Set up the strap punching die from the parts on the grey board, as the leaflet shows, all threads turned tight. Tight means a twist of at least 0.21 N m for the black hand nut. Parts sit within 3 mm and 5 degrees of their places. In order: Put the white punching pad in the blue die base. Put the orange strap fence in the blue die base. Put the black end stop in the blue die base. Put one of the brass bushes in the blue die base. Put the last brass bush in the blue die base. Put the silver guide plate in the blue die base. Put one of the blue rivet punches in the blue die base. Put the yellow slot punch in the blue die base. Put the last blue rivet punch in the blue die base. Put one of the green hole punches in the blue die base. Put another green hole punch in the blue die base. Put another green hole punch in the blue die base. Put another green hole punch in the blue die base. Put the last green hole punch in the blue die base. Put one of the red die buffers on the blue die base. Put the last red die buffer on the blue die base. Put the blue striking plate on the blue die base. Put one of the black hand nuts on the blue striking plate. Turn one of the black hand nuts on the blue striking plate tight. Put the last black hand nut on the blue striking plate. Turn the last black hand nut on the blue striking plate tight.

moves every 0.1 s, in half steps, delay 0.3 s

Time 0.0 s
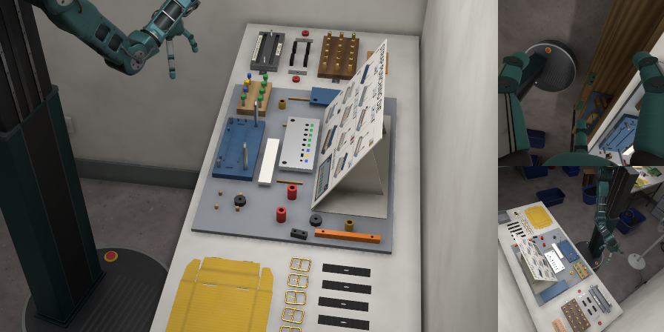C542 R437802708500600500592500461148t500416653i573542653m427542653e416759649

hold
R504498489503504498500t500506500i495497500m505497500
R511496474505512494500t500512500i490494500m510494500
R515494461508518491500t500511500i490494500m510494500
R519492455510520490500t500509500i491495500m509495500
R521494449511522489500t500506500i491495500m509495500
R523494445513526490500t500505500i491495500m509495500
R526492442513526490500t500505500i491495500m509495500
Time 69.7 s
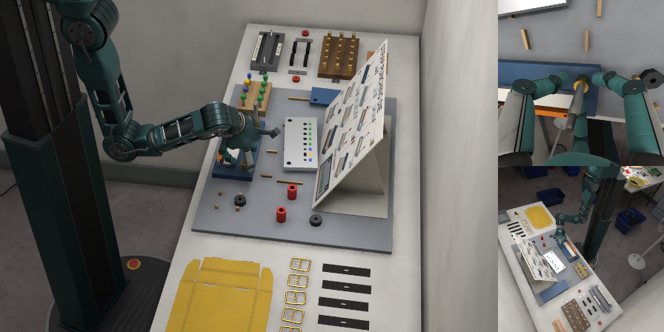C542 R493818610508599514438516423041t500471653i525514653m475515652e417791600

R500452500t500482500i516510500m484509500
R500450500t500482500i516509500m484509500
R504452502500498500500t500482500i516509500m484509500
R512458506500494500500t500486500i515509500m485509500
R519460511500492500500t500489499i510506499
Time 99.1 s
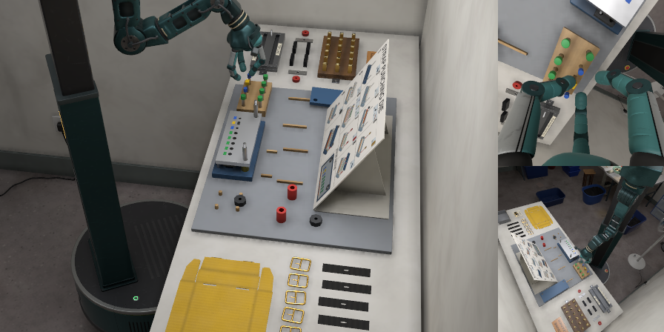C542 R493800687500600499402500518028t500482652i526515653m484509653e414766683

Rt500498500i497498500m499501500
R500500500
Ri504502504
R500502500
R500514500502498499500m498501501
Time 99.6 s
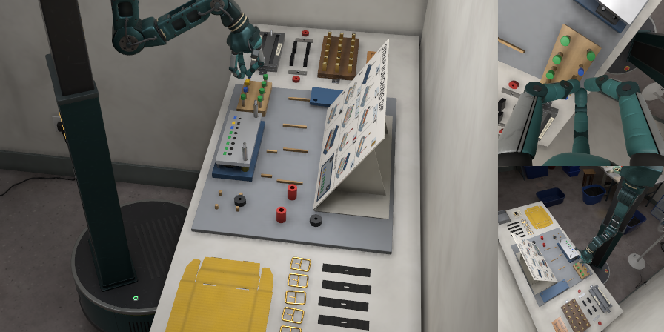C542 R493802688500600499401500517009t500487650i513508650m491505649e413766683

R500532500
R500548500501500502500
R500554503
R500544503
R500530500
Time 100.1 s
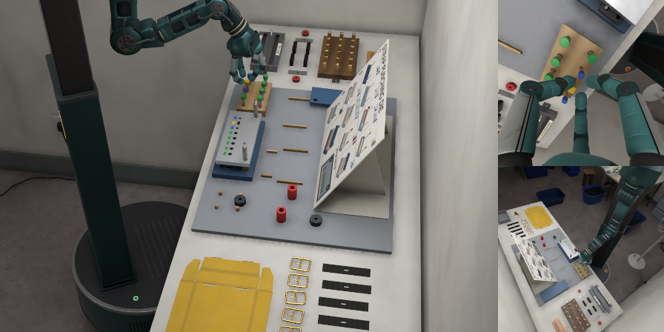C542 R493807688501600500401501516020t500481652i516509652m484509652e412766683

R500516500
hold
hold
Rt500502500i498499500m502499500
Rt500504500i496498500m504498500
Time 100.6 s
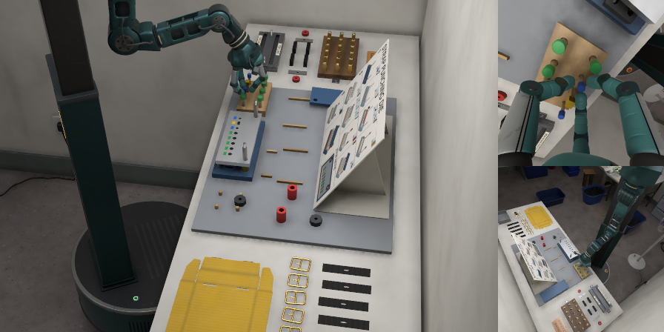C542 R493816688500600501401500517020t500481652i516509652m484509652e410766682

hold
Rt500504500i496498500m504498500
Rt500504500i497498500m504498500
Rt500501500i497499499m503498499
Rt500505497i492495495m508495495
Rt500509495i487492492m513492492
